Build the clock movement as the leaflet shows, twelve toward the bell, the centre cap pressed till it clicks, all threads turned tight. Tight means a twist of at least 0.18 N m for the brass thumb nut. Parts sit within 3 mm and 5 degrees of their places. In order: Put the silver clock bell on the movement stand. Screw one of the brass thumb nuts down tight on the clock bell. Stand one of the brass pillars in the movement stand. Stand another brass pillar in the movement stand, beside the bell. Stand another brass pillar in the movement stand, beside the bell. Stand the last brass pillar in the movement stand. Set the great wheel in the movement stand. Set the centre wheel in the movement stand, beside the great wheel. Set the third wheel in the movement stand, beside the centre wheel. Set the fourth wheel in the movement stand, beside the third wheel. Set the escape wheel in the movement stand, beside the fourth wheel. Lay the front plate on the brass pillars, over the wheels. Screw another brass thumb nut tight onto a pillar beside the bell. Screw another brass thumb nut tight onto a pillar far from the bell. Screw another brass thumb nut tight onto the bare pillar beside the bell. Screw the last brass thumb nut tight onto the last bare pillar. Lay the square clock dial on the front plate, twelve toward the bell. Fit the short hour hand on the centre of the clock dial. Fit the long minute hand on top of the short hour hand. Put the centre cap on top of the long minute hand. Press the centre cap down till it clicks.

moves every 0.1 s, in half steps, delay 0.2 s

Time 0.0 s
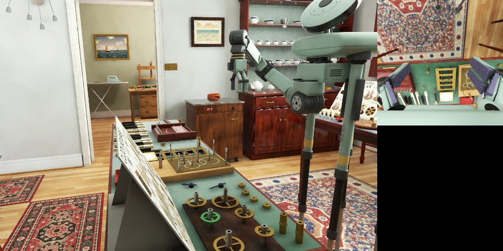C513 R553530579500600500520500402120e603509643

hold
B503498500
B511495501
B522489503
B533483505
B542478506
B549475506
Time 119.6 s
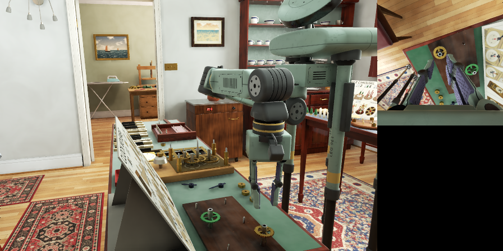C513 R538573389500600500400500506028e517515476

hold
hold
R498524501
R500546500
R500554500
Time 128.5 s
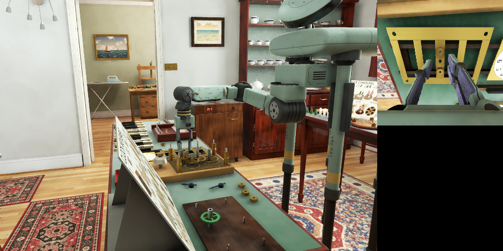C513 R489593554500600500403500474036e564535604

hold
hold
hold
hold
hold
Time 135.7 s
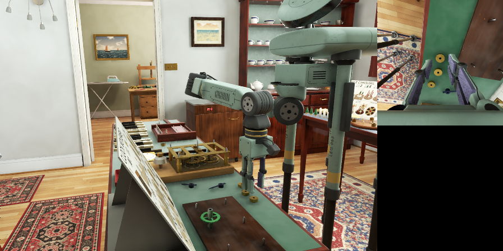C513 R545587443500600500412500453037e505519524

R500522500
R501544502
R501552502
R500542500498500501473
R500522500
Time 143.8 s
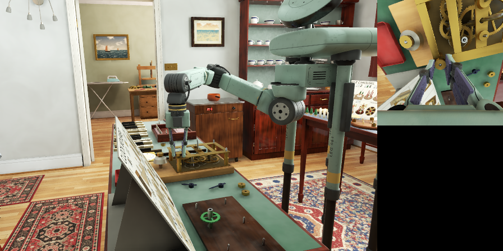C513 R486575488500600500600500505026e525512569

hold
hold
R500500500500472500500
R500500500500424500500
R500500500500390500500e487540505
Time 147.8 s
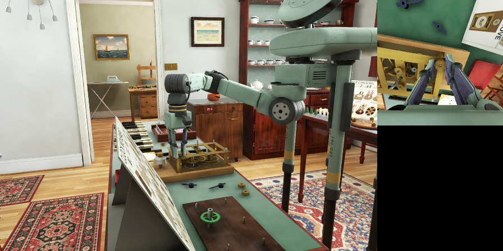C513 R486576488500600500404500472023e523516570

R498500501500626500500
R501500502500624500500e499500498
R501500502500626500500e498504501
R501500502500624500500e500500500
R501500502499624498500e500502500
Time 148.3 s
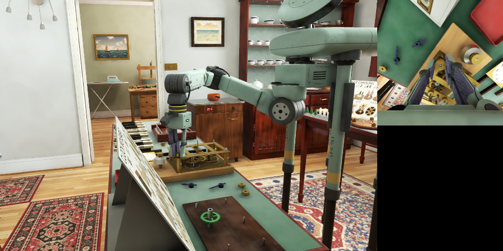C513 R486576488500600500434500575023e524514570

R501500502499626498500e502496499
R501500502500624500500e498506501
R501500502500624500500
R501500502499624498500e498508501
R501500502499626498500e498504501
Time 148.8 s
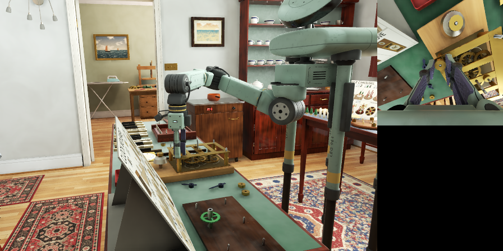C513 R485576488500600500538500593023e524514570

R501500502500626500500
R501500502500626500500e503488498
R501500502500598500500e498508501
R501500502500552500500
hold
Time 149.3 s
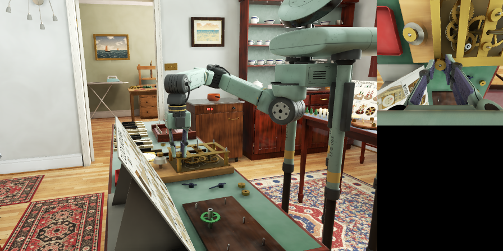C513 R485576488500600500599500512023e524513570

hold
hold
R500500500500498500510
hold
hold
hold
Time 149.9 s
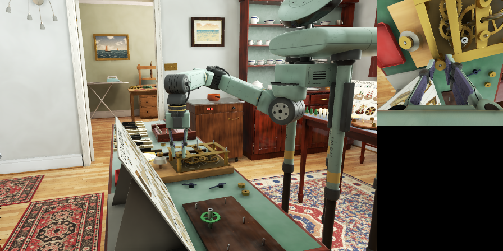C513 R485576488500600500600500505024e524513570

hold
hold
R500500500500474500500
R500500500500426500500
R500500500500390500500
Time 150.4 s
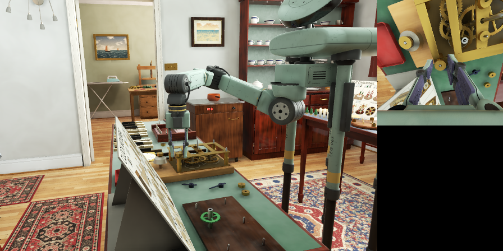C513 R485576488500600500599500512033e524514570

R500500500500376500500e488540503
R500500500500376500500
R500500500500376500500
R500500500500374500500
R500500500500376500500
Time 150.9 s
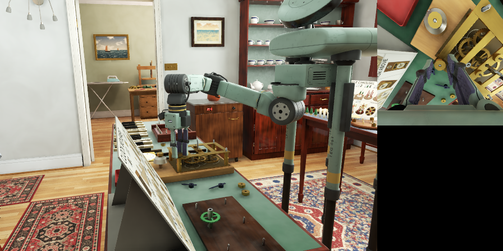C513 R486576488500600500538500592033e521523571

R500500500501374502500
R500500500500374500500
R500500500500372500500e499500498
R500502500500376500500
R500500500500374500500
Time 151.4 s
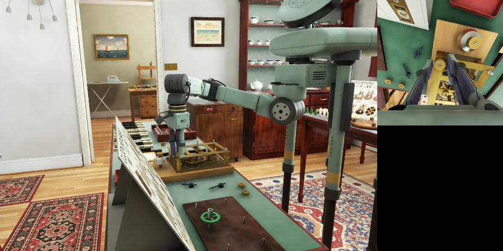C513 R485576488500600500434500575033e520528570

R500500500500376500500e499500498
R500500500500372500500e503490501
R503500501500374500500
R500500500500374500500e496512498
R499500498500376500500e501496502
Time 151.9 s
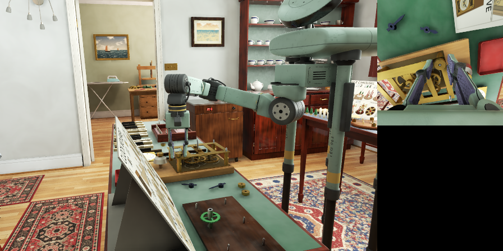C513 R486576488500600500404500472033e520529570

R500500500500376500500
R501500502500376500500e500504500
R500502500500376500500e503490501
R500500500500374500500
R500498500500404500477
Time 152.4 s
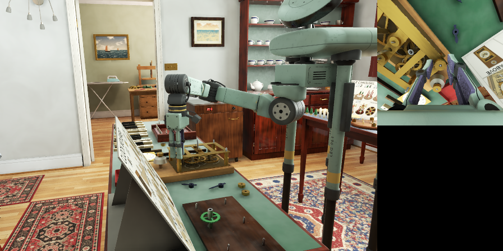C513 R486576488500600500484500401033e520528571

R500500500500452500500
R500500500500486500500
R500500500
hold
hold
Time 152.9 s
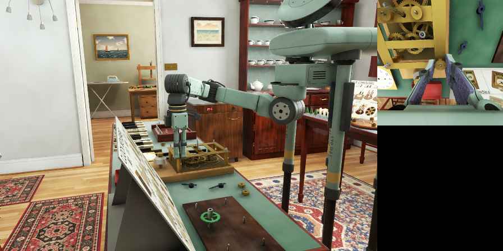C513 R486576488500600500528500404023e519530571

hold
hold
R500500500500528500500
R500500500500574500500
R500500500500610500500e510464501
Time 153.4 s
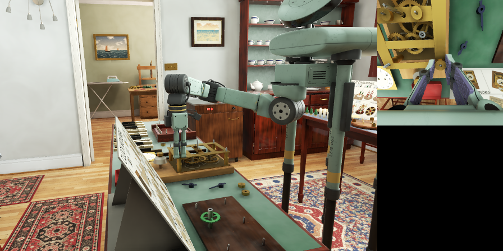C513 R486576488500600500521500402023e520529571

R500500500500622500500
R500500500500624500500
R500500500500628500500
R498500501500628500500
R498500501500626500500
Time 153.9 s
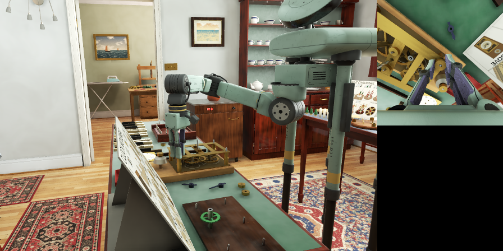C513 R486576488500600500426500433023e522521571

R498500501500624500500
R498500501502624499500e507474496
R498500501502626499500e499496498
R498500501502624499500e500496500
R499498503500626500500e498506501
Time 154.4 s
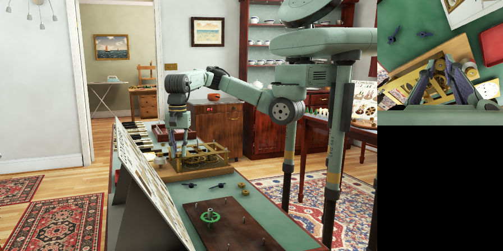C513 R486576488500600500408500538023e524514570

R499498503500626500500
R499498503500624500500e498506501
R499498503502624499500e498504501
R501498502502626499500e498506501
R501498502500624500500e500502500
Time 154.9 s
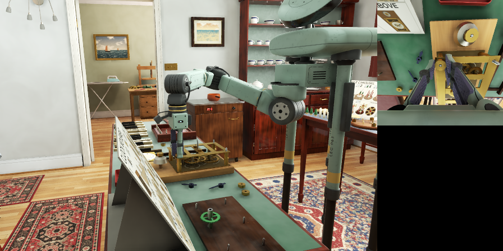C513 R485576488500600500495500600023e524514570

R501498502500624500500e503496501
R501498502500622500500e500500500
R501498502500626500500e503494501
R501498502500624500500
R501498502500600500500
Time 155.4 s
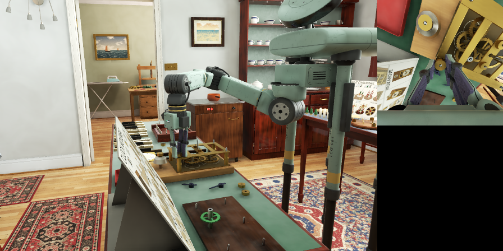C513 R485576488500600500587500549023e524514570

R503498501500550500500
hold
hold
hold
R503498501500498500510
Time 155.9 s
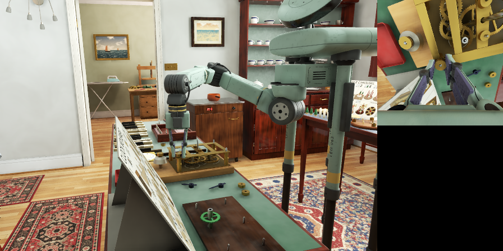C513 R485576488500600500600500505023e525510569

hold
hold
hold
R499500498500474500500
R500500500500426500500
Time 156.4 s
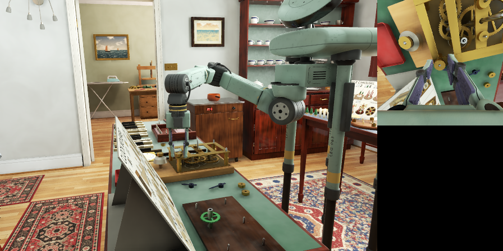C513 R486576488500600500600500506033e526510569

R500500500500390500500
R498500501500378500500e484546505
R499500498500374500500
R500502500500374500500
R500500500500374500500
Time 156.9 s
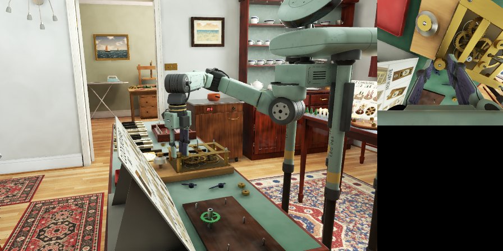C513 R486575488500600500558500581033e523519571

R500500500500374500500
R500500500500376500500
R500502500501376502500
R500500500501376502500
R500500500500372500500
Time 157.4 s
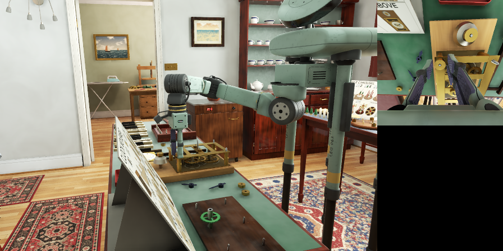C513 R486576488500600500453500588033e520526571

R500500500500372500500e499500498
R500500500500376500500
R500498500500378500500
R500502500500376500500e501494497
R500502500500376500500
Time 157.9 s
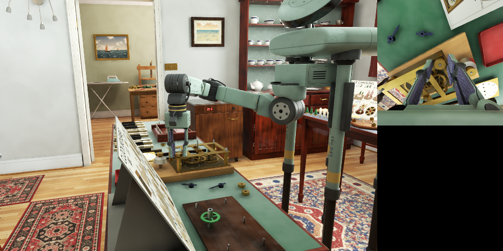C513 R486575488500600500400500495033e519530571

R501498502501372502500
R500500500500376500500e501496502
R500500500500376500500e503488501
R500500500500376500500
R500500500500376500500e498510501
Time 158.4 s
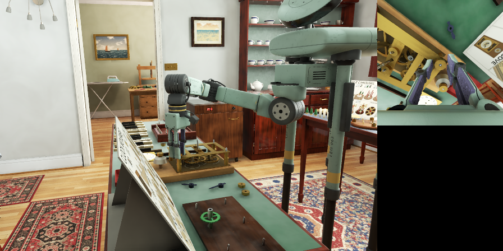C513 R486575488500600500462500408033e520528571

R499500498500402500477e503480498
R500500500500450500500
hold
hold
hold
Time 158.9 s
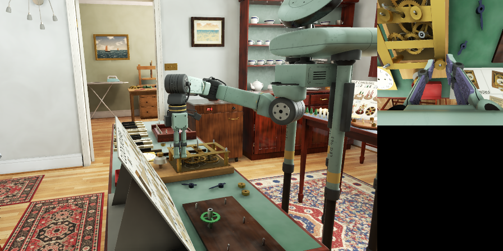C513 R486576488500600500527500404024e520527571

hold
R500500500500526500500
R500500500500574500500
R500500500500610500500
R500500500500624500500
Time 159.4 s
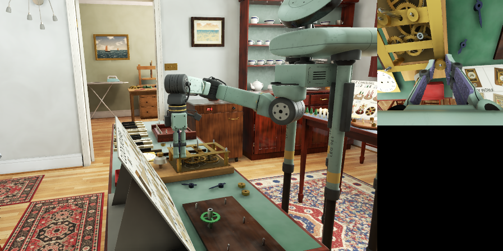C513 R486576488500600500504500400023e521525571

R500500500500624500500
R500498500500624500500
R498498501500624500500
R498498501502624499500
R498498501502626499500e502486496
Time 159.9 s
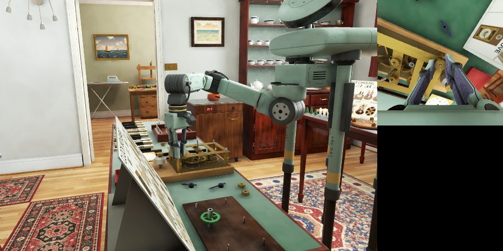C513 R486576488500600499412500452023e523517571

R498498501500626500500
R498498501500622500500e498504501
R498498501500626500500e499500498
R499498503502626499500e497504499
R499498503502626499500e500500500
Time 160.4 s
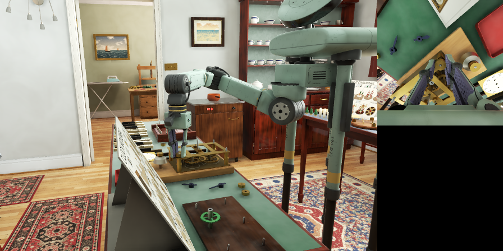C513 R486576488500600500419500558023e524515570

R499498503500624500500e502496499
R499498503500626500500e498506501
R501498502500624500500
R501498502500624500500e498506501
R501498502500626500500
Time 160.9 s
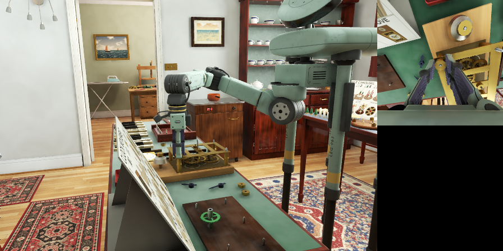C513 R485576488500600500517500599023e524514570

R501498502502626499500e502494499
R501496502502626499500e500500500
R503498501499626498500
R502498499499600498500
R502496499500554500500
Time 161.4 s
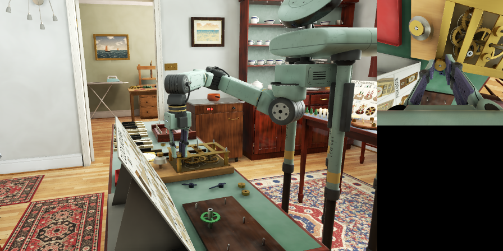C513 R485576488500600500596500529024e524514570

hold
R501496502500502500500
hold
R501496502500500500510
hold
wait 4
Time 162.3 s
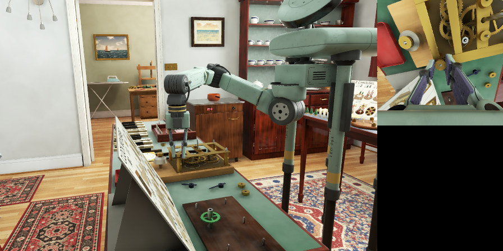C513 R485576488500600500600500506023e525511569

hold
hold
R502490499
R503468498500498500500e502494499
R517450490500478500500
